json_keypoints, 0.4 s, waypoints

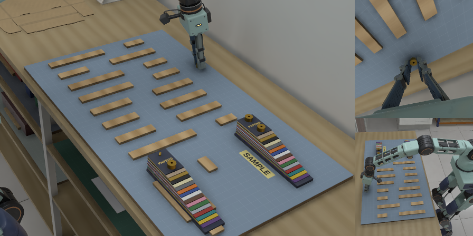R 754 32 36, 21 -5 -98, 25 97 0, 19. Base. Camera -142 -1113 894, 47 65 -60, 83 -55 5
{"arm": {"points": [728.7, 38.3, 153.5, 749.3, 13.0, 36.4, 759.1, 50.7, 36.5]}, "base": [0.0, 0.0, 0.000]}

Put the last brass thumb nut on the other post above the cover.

{"arm": {"points": [722.5, 30.7, 200.9, 743.4, 7.4, 83.8, 750.2, 40.9, 83.3]}, "base": [-0.1, -0.1, 0.000]}
